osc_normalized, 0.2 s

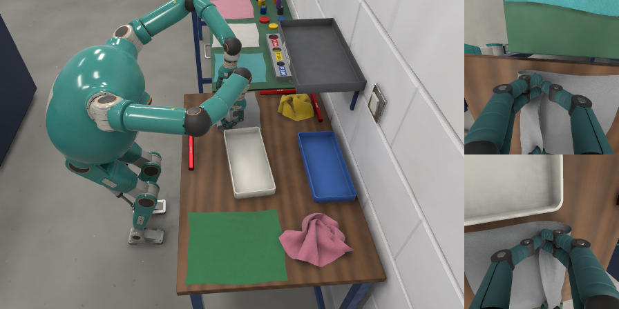R 503 -101 21, -21 0 -98, -98 -1 21, 0, tips 0 -7 144, 12 6 145, -12 6 146. L 498 104 22, -14 0 -99, 99 0 -14, 0, tips 0 7 144, 12 -7 146, -12 -7 146. Base. Camera 460 -1210 1045, 3 68 -74, 100 -6 -1

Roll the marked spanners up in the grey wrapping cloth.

[0.000, 0.000, 0.000, 0.000, 0.000, 0.000, 0.77, 0.000, -0.048, 0.011, 0.000, 0.039, 0.013, 0.000, 0.045, 0.005, 0.000, 0.000, 0.000, 0.000, 0.000, 0.000, 0.77, 0.000, 0.047, 0.002, 0.000, -0.035, 0.002, 0.000, -0.041, 0.002, 0.000, 0.000, 0.000]
